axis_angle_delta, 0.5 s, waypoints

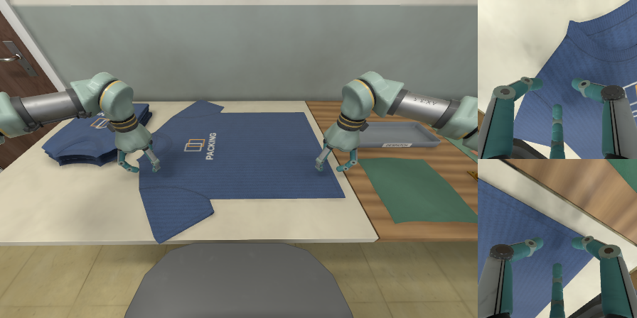R 517 -291 852, 0 0 -100, -100 0 0, 52, tips 0 -34 146, 30 17 147, -30 17 147. L 512 297 851, 0 0 -100, 100 -1 0, 53, tips 0 35 147, 30 -17 146, -30 -17 147. Base. Head 0 45. Camera 107 0 1284, 71 0 -71, 0 -100 0

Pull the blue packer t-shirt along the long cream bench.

right position: 0.3 0.1 -3.5; rotation: 0.72 -0.05 -0.70 0.3; gripper: 5.3; thumb: 0.0 0.0 0.0; index: 0.0 0.1 0.0; middle: 0.0 0.1 0.0
left position: 0.1 -0.1 -3.5; gripper: 5.3; thumb: 0.0 0.0 -0.1; index: 0.0 0.0 0.0; middle: 0.0 0.0 0.0
base: 0.0 0.0 0.0
head: -0.2 0.0
